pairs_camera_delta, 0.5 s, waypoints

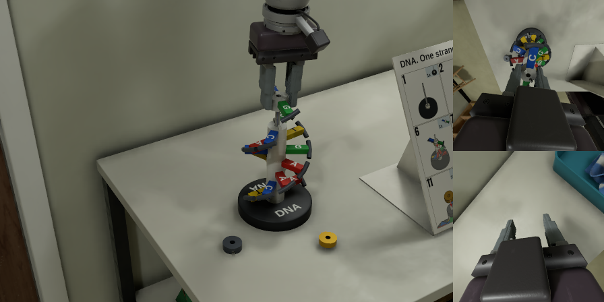R 919 -344 1439, 9 35 93, 99 6 -12, 60. L 83 -83 1036, -3 84 54, 96 -12 24, 31. Base. Camera 1522, -1 -83 -55

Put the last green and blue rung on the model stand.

R: position x=+0 y=+0 z=+0 | L: position x=+1 y=+11 z=+8 rotation rx=+0.0 ry=+0.0 rz=+0.0 grip=-10 | base forward=+0 left=+0 turn_left=+0.0
